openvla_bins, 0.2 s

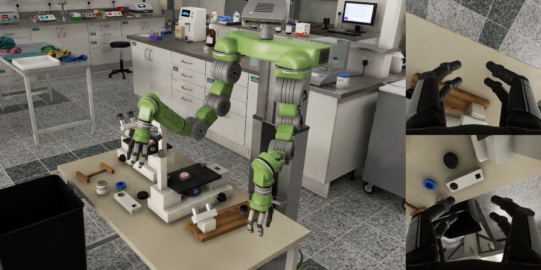R -290 110 1662, -28 94 18, 34 27 -90, 66, tips 19 -41 146, 18 41 146, -18 41 147, -18 -41 146. L 210 337 1436, -1 92 39, -52 33 -79, 45, tips 18 31 147, 18 -30 147, -18 -31 147, -18 31 147. Base. Camera 976, 2 -92 -39

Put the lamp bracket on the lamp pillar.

117 158 142 123 197 129 134 128 128 128 128 128 128 128 128 128 128 128 128 128 128 128 128 128 128 92 128 128 128 128 128 128 128 128 128 128 128 128 128 128 128
